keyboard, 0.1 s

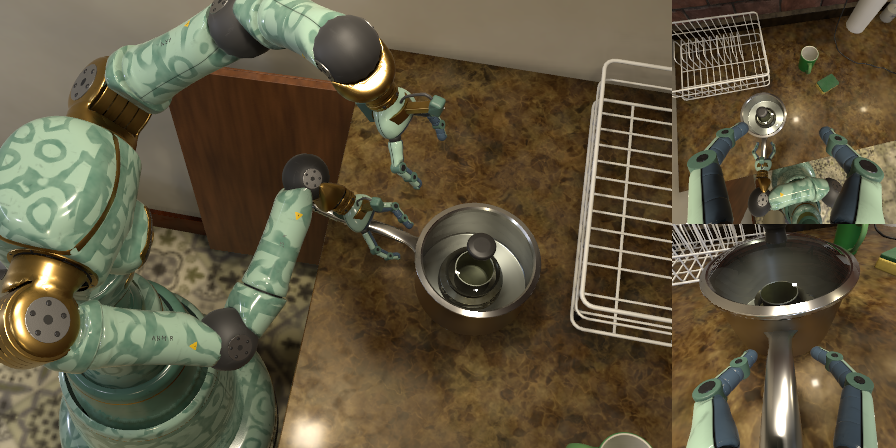R 84 1330 621, 79 52 -31, -37 0 -93, 42, tips 0 -27 97, 0 26 97. L 94 965 550, 52 81 -26, -44 0 -90, 56, tips 0 34 96, 0 -33 97. Camera 2308, -1 90 44, 100 1 0

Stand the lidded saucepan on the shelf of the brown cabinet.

-
